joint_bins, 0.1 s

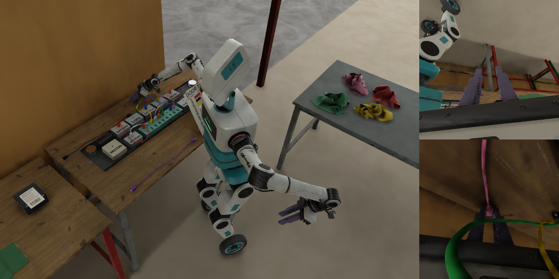R joints 66 95 -101 78 -81 12 2, 439 -724 13, 66 -25 -71, 36 93 0, 17. L joints 149 53 52 96 55 109 -7, -2 556 225, 50 -30 -81, 52 85 0, 31. Torso joints 376. Base. Camera 623 1131 1496, -28 -64 -72, -93 35 5

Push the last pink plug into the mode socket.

128 128 128 128 128 128 128 0 128 128 128 128 128 128 128 62 128 128 128 128
